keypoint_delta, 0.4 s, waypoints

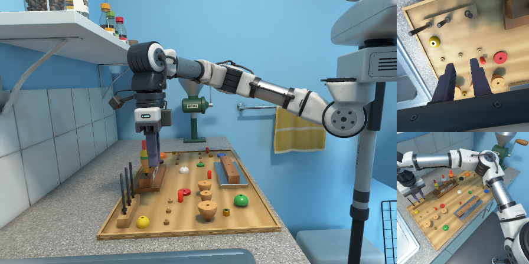R -107 165 556, 1 100 0, 1 0 100, 24. Base. Camera 299, -1 19 98, 100 3 0

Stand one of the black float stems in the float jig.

R459512453500501499498501499 B500500500
